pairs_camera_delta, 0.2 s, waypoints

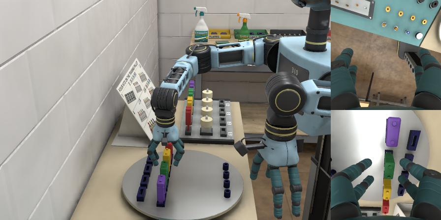R 3 163 1322, 1 90 43, -100 0 4, 48, tips 19 -32 131, 19 32 131, -19 32 131, -19 -32 131. L 226 170 836, 2 91 42, -16 -41 90, 112, tips 19 66 131, 19 -66 131, -19 -66 131, -19 66 131. Base. Camera 843, -2 -91 -42

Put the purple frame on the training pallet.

R: position x=-17 y=+31 z=-57 rotation rx=-0.5 ry=+3.5 rz=+1.5 grip=-1 thumb thumb_x=+0 thumb_y=+1 thumb_z=+0 index index_x=+0 index_y=+0 index_z=+0 middle middle_x=+0 middle_y=+0 middle_z=+0 ring ring_x=+0 ring_y=+0 ring_z=+0 | L: position x=+0 y=+0 z=+0 rotation rx=+0.0 ry=+0.0 rz=+0.1 | base forward=+0 left=+0 turn_left=+0.0
